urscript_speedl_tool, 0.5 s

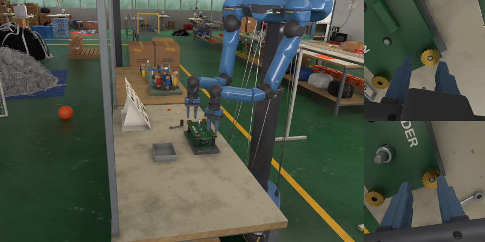R 80 683 1789, 0 100 0, -100 0 -5, 36. L 195 683 1597, 0 100 0, 89 0 -46, 36. Base. Camera 1621, 1 37 93, 100 -3 0

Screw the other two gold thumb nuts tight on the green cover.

speedl(in_tool([-0.005, -0.043, -0.010, 0.00, 0.00, -1.49]), a=5) # right
rq_move(136) # right
speedl(in_tool([-0.027, -0.038, -0.009, 0.00, 0.00, -1.41]), a=5) # left
rq_move(136) # left
set_base([0.000, 0.000, 0.000])
